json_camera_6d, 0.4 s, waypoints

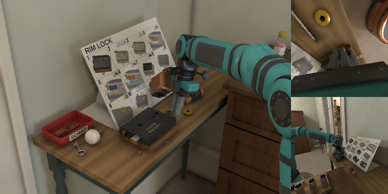R 105 46 1268, -19 91 37, 60 41 -69, 8. Base. Camera 725, 1 -87 -50
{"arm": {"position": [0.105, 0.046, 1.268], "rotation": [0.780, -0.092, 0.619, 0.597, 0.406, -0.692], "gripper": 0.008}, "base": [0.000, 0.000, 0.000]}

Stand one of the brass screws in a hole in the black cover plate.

{"arm": {"position": [0.096, 0.037, 1.248], "rotation": [0.816, 0.367, 0.446, 0.239, 0.487, -0.840], "gripper": 0.000}, "base": [0.000, 0.000, 0.000]}
